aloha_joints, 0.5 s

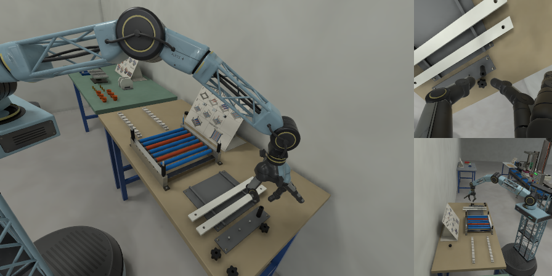R joints 56 67 -16 56 18 56 -17, 465 -805 964, 2 -5 -100, 58 -81 5, 32, tips 0 -29 176, 30 124 157, 0 27 178, -30 125 157. Torso joints 650. Base. Camera -107 -816 1519, 76 37 -53, 49 -87 10
[0.979, 1.171, -0.278, 0.984, 0.310, 0.970, -0.301, 0.21, 0.000, -0.029, 0.176, 0.030, 0.124, 0.157, 0.000, 0.027, 0.178, -0.030, 0.125, 0.157, 0.650, 0.000, 0.000, 0.000]

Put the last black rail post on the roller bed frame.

[0.983, 1.191, -0.275, 0.973, 0.311, 0.953, -0.302, 0.21, 0.000, -0.029, 0.176, 0.030, 0.124, 0.157, 0.000, 0.026, 0.178, -0.030, 0.125, 0.157, 0.650, 0.000, 0.000, 0.000]
